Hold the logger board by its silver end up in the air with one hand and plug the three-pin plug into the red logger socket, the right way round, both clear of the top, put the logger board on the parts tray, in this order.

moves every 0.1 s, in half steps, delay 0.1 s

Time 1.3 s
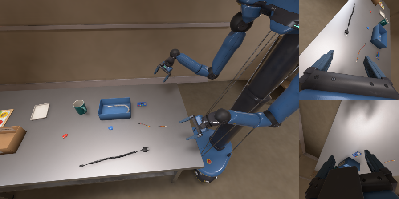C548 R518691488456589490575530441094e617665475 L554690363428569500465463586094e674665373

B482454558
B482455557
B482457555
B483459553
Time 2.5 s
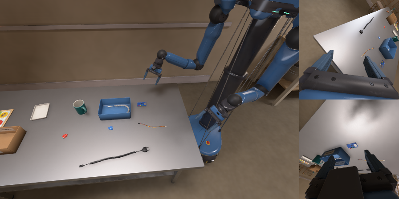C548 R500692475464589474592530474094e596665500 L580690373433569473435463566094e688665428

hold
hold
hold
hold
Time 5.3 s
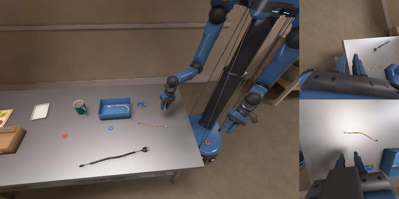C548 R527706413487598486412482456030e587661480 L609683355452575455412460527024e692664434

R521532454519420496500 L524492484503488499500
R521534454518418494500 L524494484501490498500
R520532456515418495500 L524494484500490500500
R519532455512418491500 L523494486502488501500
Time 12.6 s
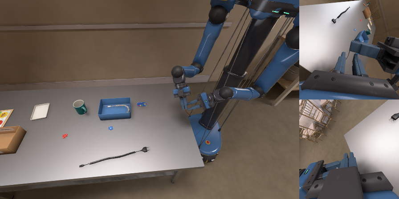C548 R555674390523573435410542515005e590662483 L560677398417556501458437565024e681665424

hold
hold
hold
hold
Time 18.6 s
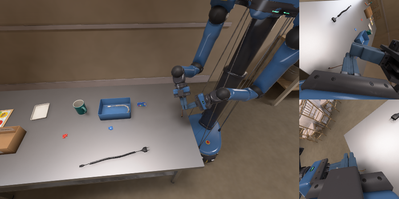C548 R554674391523573436410542515005e590662483 L556679397418557502457435563000e677665423

hold
hold
hold
hold
hold
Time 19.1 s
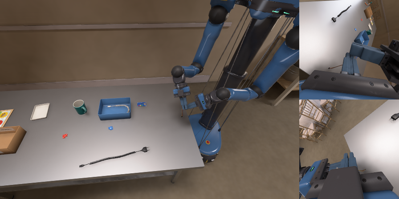C548 R554674391523573436410542515005e590662483 L556679397418557502457435563000e677665423

hold
hold
hold
hold
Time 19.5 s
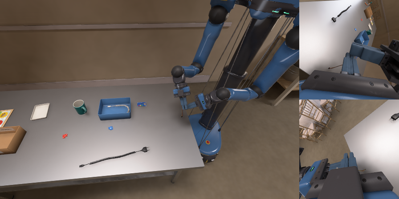C548 R554674391523573436410542515005e590662483 L556679397418557502457435563000e677665423

hold
hold
hold
hold
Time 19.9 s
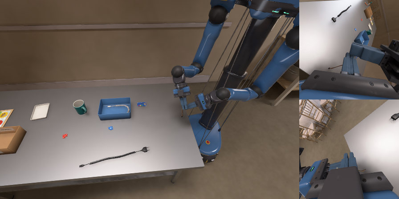C548 R554674391523573436410542515005e590662483 L556679397418557502457435563000e677665423

hold
hold
hold
hold
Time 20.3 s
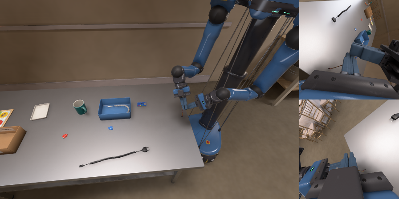C548 R554674391523573436410542515005e590662483 L556679397418557502457435563000e677665423

hold
R500500500498500499513
hold
hold
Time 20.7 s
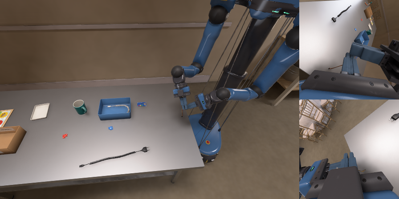C548 R554674391523572435411542515005e590662484 L556679397418557502457435563000e677665423

hold
hold
hold
R497492501501500503500
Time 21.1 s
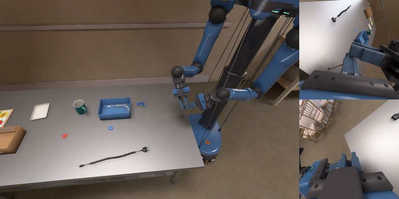C548 R554674391523572435411542515018e590662484 L556679397418557502457435563000e677665423

R486478503
R475474510500494507540
R466486521501486517540
R456508536503476530540
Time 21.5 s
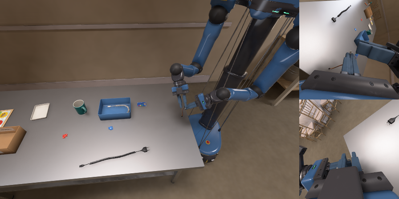C548 R549670393521574436407536510018e587661482 L556679397418557502457435563000e677665423

R448528550505468541540
R441542560508460547540
R437550567510454551540
R435554570510452551500
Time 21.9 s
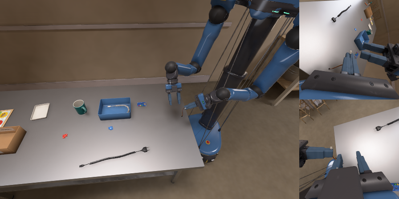C548 R536678405512583445402502482059e586661485 L556679397418557502457435563000e677665423

R435556570513450551500
R435554570516448550500
R433554569519446549500
R433556569522446544500
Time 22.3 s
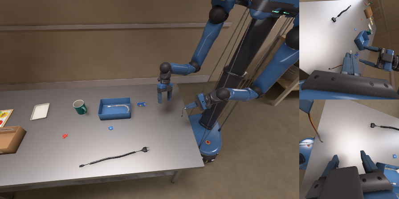C548 R523689419500589455418474449070e586662488 L556679397418557502457435563000e677665423

R436556569523446538500
R437556567525446532500
R438556562529448525500
R438556558532450517500
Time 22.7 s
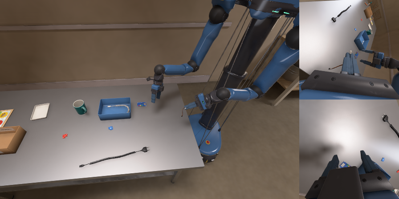C548 R507703435491596472459471413070e582661489 L556679397418557502457435563000e677665423

R441556557532452508500
R441556557534452502500
R442556556535452501500
R453544546526462500500
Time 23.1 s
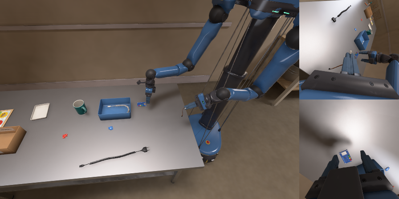C548 R496715446494599491491490401070e574658486 L556679397418557502457435563000e677665423

R476520523514480500500
hold
hold
hold
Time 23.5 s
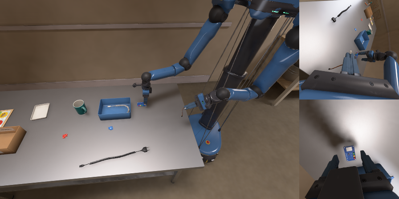C548 R491719451495600500505500400070e567654484 L556679397418557502457435563000e677665423

hold
hold
R498530499500500500496
R497556501
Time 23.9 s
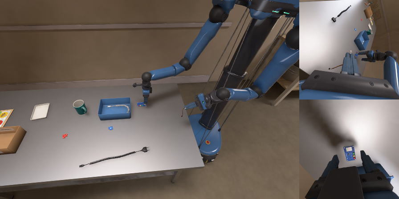C548 R491722451495600500505500400070e567654484 L556679397418557502457435563000e677665423

R497556501
R497544501
R500534500
R500524500
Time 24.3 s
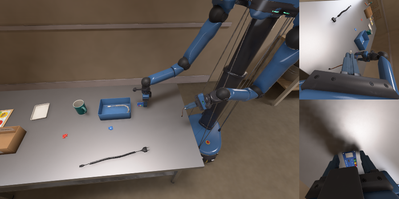C548 R490732451495600500505500400066e564653482 L556679397418557502457435563000e677665423

R500514500
R500506500
R500502500
hold
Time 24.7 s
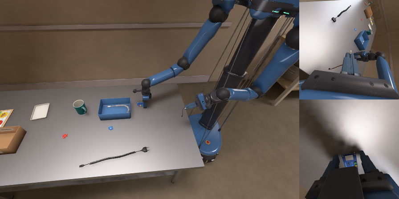C548 R490735451495600500505500400066e563652482 L556679397418557502457435563000e677665423

hold
R500500500500500500460
R502500501500500500460
R500500500500500500460
hold
R500498500500500500460
R502498501500500500460
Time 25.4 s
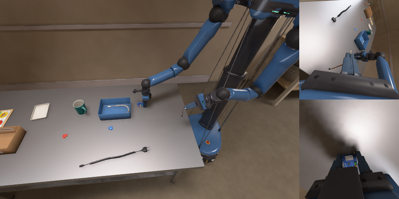C548 R490735451495600500505500400043e563652482 L556679397418557502457435563000e677665423

R502500501500500500490
R500500500500500500490
R500498500499500502490
hold
hold
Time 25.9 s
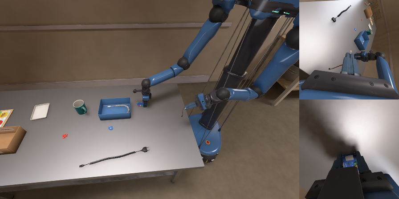C548 R490734451494600499505500400043e564653482 L556679397418557502457435563000e677665423

hold
hold
R500500500
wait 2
R500474500 L506500506499500502500
R500448500500502500500 L511500512498500503500
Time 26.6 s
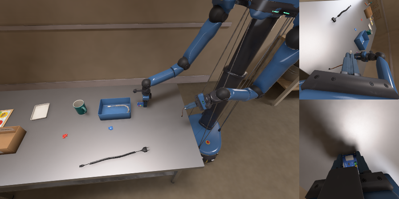C548 R490732451494600499505499400043e564653483 L556679398418557502457435563000e678665423

R504440498498506499500 L515500514499500506500
R510444492498514496500 L515500514499500506500
R516448482493528493500 L514502516497500505500
R524454473489542491500 L512502515497500505500
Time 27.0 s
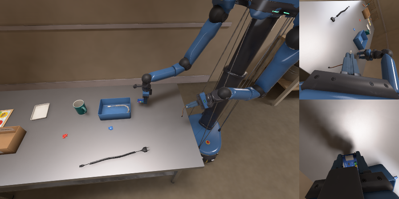C548 R492720449496600497492496400043e567654484 L559679401415553501460435564000e683665425

R532460464487556487500 L513502513500500504500
R539464456485568483500 L513500513500500504500
R541466453484574481500 L513500513497500505500
R543466454484576476500 L513500510
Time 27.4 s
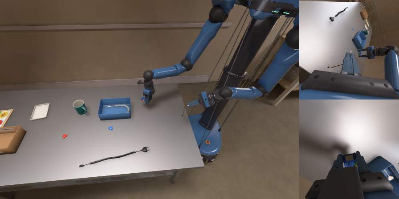C548 R500712440503599486445490417043e570656484 L562680404414550500462434565000e688665426

R544464452486576473500 L509500508498500503500
R542466451489574472500 L506502509500500504500
R541466453490574470500 L505500508500500504500
R541466453491574466500 L505500508
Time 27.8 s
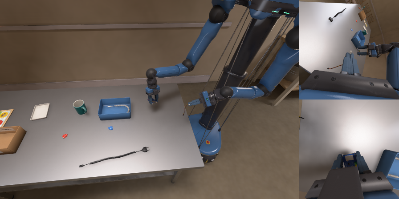C548 R510704429512595473408500461043e573657483 L564680406412548499464434566000e691664427

R542466451492572464500 L506500506499500502500
R544466452496570462500 L506500506498500503500
R543464454498570458500 L506500506
R541464453497570456500 L504498505498500503500
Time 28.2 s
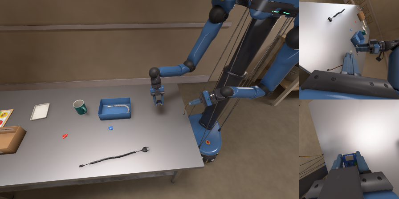C548 R520696419520590460405528514043e575658483 L565680407411546499465434566000e694664427

R541466453498566454500 L502498504
R542464451501564453500 L502500504499500502500
R542464451502564452500 L502500504
R542466451502564447500 L502500504501498503500
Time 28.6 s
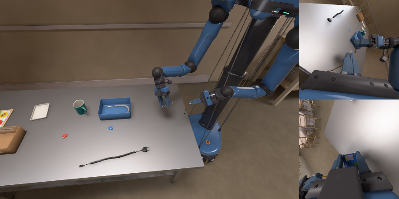C548 R529688408527581449438556555043e578658482 L565680408411545498466434567000e695664427

R543466454503560446500
R543466454506556445500 L502498501499500502500
R539468456508554446500 L498496499
R539470461506548449500 L495498497
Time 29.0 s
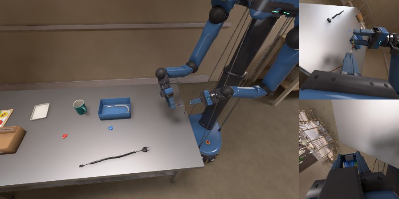C548 R539681398534571439494567574043e580659481 L565679408410543497466434567000e696664428

R535474470505538458500 L492498495
R531482481505526470500 L492498495
R525490494502514482500 L493498496
R521496504501506491500 L494498494
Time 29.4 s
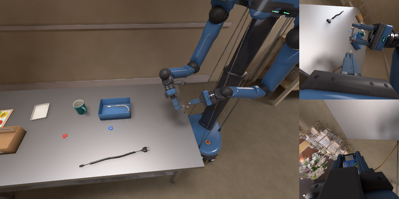C548 R546677393537565433526562574043e583660482 L564679407410544498466434567000e693664427

R521498508 L493496493
R518500509 L493496496
R511500505 L497498498
L498500499
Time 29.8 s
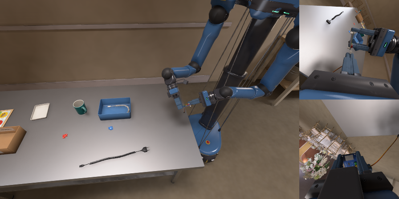C548 R549677395537565433527561574043e586661484 L562679406410543498466434567000e692664427

hold
hold
hold
hold
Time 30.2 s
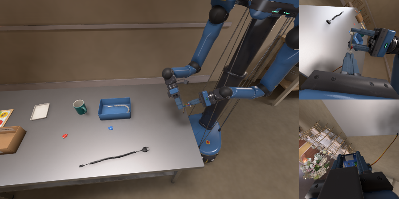C548 R549677395537565433527561574043e586661484 L562679406410544498466434567000e692664427

hold
hold
hold
L499498497
